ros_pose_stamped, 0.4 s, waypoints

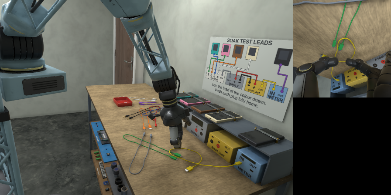R 473 -484 74, 24 -23 -94, 89 44 11, 19, tips 0 -23 158, 30 125 157, 0 20 160, -30 125 157. Base. Camera -139 -821 489, 71 63 -32, 68 -73 7
pose: {position: {x: 0.4727, y: -0.4842, z: 0.0736}, orientation: {x: 0.527, y: 0.833, z: -0.034, w: 0.163}}
gripper: {position: 0.0189}
thumb: {thumb_x: 0.0000, thumb_y: -0.0225, thumb_z: 0.1579}
index: {index_x: 0.0303, index_y: 0.1249, index_z: 0.1566}
middle: {middle_x: 0.0000, middle_y: 0.0197, middle_z: 0.1600}
ring: {ring_x: -0.0303, ring_y: 0.1247, ring_z: 0.1569}
base: {forward: 0.0000, left: 0.0000, turn_left: 0.000}

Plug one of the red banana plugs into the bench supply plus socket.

pose: {position: {x: 0.5044, y: -0.4099, z: 0.0736}, orientation: {x: 0.684, y: 0.710, z: -0.077, w: 0.148}}
gripper: {position: 0.0192}
thumb: {thumb_x: 0.0000, thumb_y: -0.0230, thumb_z: 0.1578}
index: {index_x: 0.0303, index_y: 0.1250, index_z: 0.1565}
middle: {middle_x: 0.0000, middle_y: 0.0196, middle_z: 0.1601}
ring: {ring_x: -0.0303, ring_y: 0.1245, ring_z: 0.1570}
base: {forward: 0.0001, left: 0.0000, turn_left: 0.000}
